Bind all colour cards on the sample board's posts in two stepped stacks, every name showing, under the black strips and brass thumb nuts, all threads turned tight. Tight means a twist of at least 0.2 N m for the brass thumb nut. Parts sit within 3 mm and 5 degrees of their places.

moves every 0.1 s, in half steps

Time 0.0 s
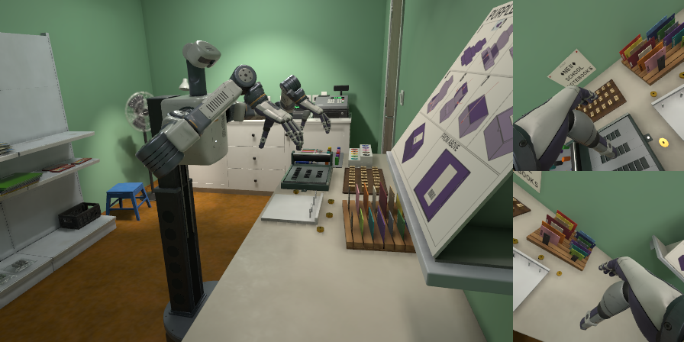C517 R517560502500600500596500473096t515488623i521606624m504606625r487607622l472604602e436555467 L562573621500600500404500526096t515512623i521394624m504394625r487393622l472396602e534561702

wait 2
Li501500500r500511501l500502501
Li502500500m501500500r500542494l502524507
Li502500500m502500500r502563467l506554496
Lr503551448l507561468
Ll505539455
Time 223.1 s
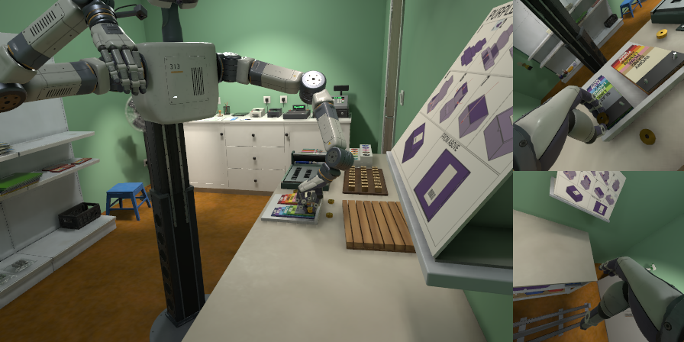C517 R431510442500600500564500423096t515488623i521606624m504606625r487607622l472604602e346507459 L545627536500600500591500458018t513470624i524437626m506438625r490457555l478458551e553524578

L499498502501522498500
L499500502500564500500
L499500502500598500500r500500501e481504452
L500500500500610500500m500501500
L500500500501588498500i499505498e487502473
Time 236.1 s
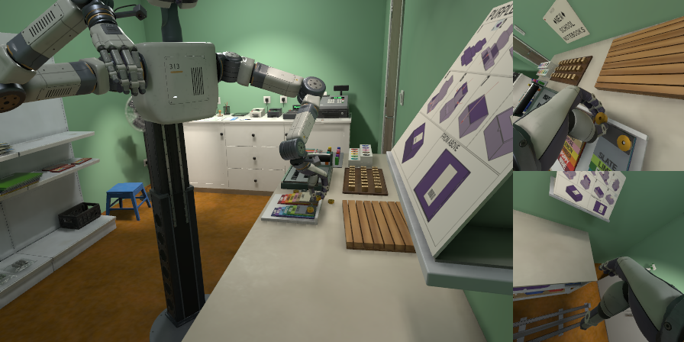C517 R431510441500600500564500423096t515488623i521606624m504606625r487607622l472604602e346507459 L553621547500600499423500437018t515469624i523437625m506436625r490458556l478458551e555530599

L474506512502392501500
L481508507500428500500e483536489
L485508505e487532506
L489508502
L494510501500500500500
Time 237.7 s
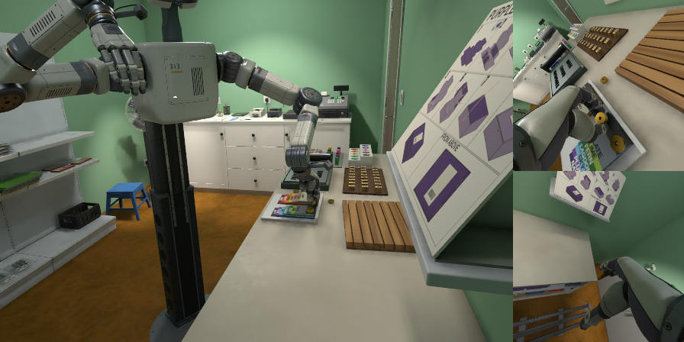C517 R431510442500600500564500423096t515488623i521606624m504606625r487607622l472604602e346507459 L549625549500600500455500411018t515469624i523437625m506436625r490458556l478458551e551540596

L500506500
Lt500487496r500499500
L500502500
hold
hold
hold
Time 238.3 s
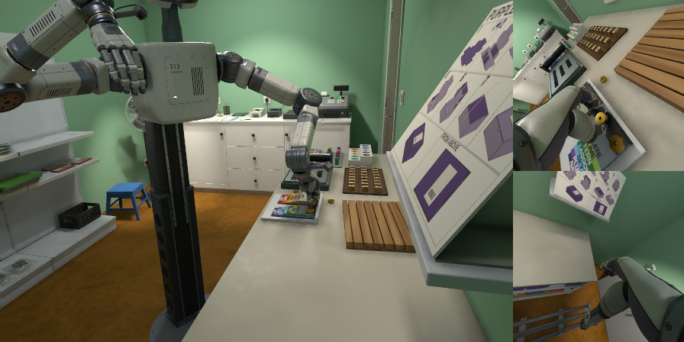C517 R431510442500600500564500423096t515488623i521606624m504606625r487607622l472604602e346507459 L549626549500600500455500411018t515469624i523437625m506436625r490457556l478458551e551540596

hold
hold
L500500500500526500500
L502500501500572500500
L501500503500608500500t501489497i500506498m500506498e518466531
L501498503500622500500t500488497
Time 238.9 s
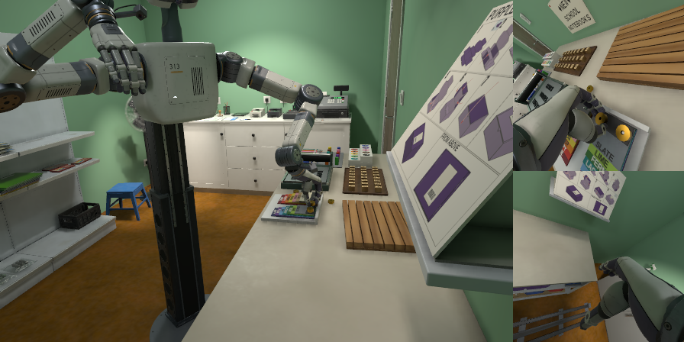C517 R431510441500600500564500423096t515488623i521606624m504606625r487607622l472604602e346507459 L549626549500600500416500446018t515470624i524437625m506436625r490457556l478458551e553537599

L502498501500622500500t500486496e520454551
L503500499500622500500t500486496
L503500499498622499500e515448569
L503500499498624499500
L503500499499624502500e501454584
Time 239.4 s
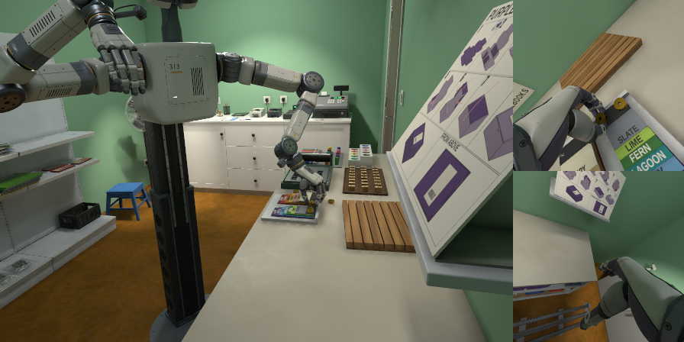C517 R431510442500600500564500423096t515488623i521606624m504606625r487607622l472604602e346507459 L549626549500600500413500549018t515470624i524438625m506436625r490457556l478458551e557525615

L503500499499622502500
L503500499499624502500e495462563
L501500498497624501500
L502500497497622501500
L502498497497624501500
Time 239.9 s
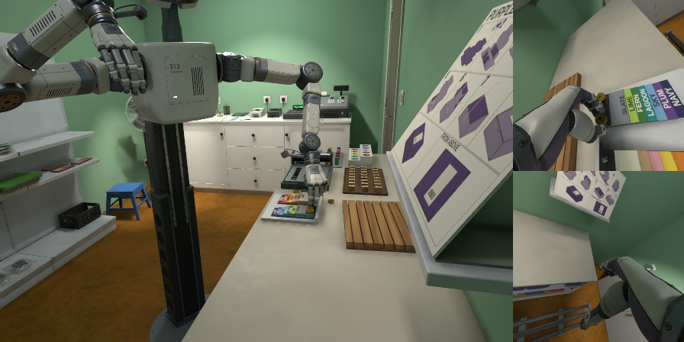C517 R431510442500600500564500423096t515488623i521606624m504606625r487607622l472604602e346507459 L549627549500600500503500600017t515470624i524438625m506436625r490457556l478458551e557515624

L502498494499622502500e516478430
L502498494500622500500e508508443
L500500496502624501500e501536451
L499500497502624501500e497544441
L499500497502620501500
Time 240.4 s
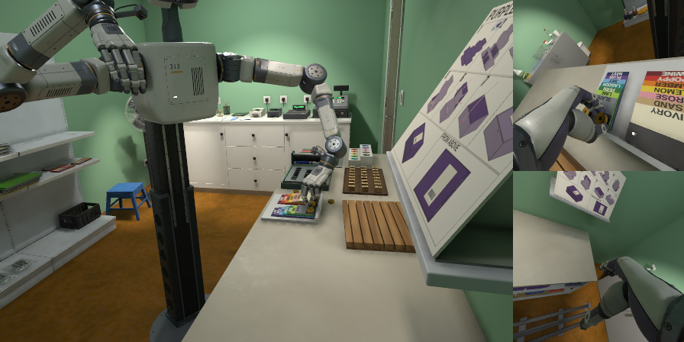C517 R431510442500600500564500423096t515488623i521606624m504606625r487607622l472604602e346507459 L549626549500600500590500543018t515470624i525438625m506436625r490457556l478458551e559517610

L498500496500622500500
L498500496500622500500t502486496i498505499m500507497
L498500496500622500500e487518409
L498500496501624498500
L497500498501622498500e484510435
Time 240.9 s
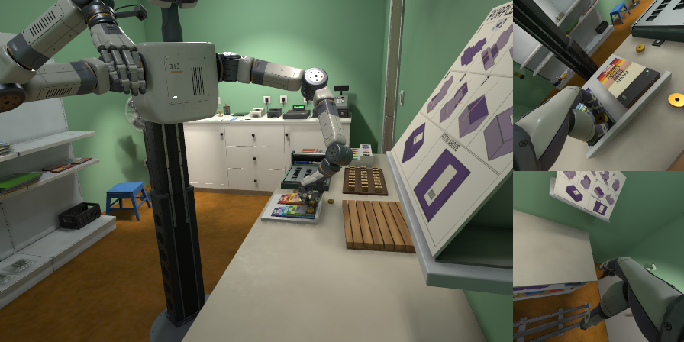C517 R431510442500600500564500423096t515488623i521606624m504606625r487607622l472604602e346507459 L549626549501600500581499441018t517469624i524437625m506437625r490457556l478458551e557521588

L497500498503624499500
L497502501502624501500t499486496m499506498e488510464
L497500501500622500500
L499502502500622500500e496502491
L497500501500596500500
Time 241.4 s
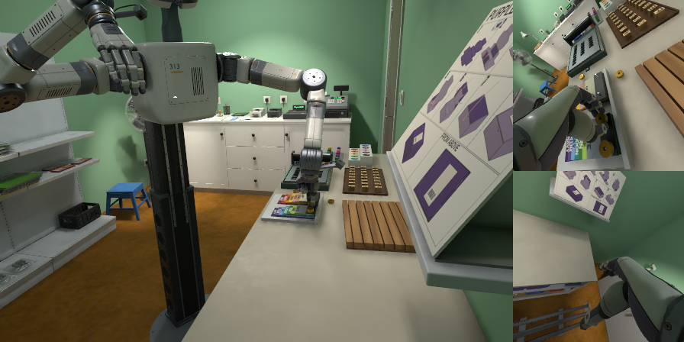C517 R431510441500600500564500423096t515488623i521606624m504606625r487607622l472604602e346507459 L549627549500600500487500401017t516469624i523437625m505437625r490457556l478458551e554522579

L498500499500550500500
hold
hold
Lt498486496
L499500502500492500500t498490497i500505499m500504498
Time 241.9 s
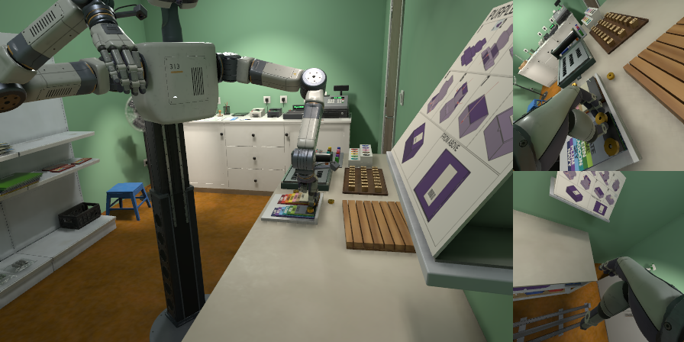C517 R431510442500600500564500423096t515488623i521606624m504606625r487607622l472604602e346507459 L549627549500600500474500403017t516469624i524437625m505437625r490457556l478458551e554521579

L499498502500452500500t500497499i500502499m500502499
L500496500500410500500t501501500i500499500m500499500
L500494500500386500500t501503500i499496500m500497500
L500490500500382500500t501505500i499495500m500495500
L498492499500378500500
